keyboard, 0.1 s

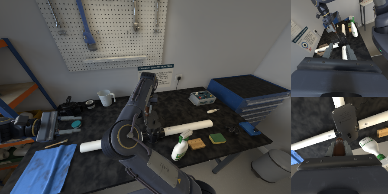R 11 458 458, -1 100 1, 100 1 -3, 27. L -300 371 287, 89 30 35, 17 48 -86, 42. Base. Camera 745, 0 60 80, 100 0 0

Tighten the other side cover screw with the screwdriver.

R> r1 s1 q11 x27
